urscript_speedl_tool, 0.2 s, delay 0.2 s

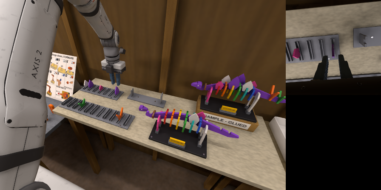R -143 387 615, 0 100 0, 93 0 -37, 22. Base. Camera 471, 0 61 79, 100 -1 0

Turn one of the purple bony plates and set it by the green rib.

speedl(in_tool([-0.001, -0.003, 0.000, 0.00, 0.00, 0.00]), a=5)
rq_move(205)
set_base([0.000, 0.000, 0.00])
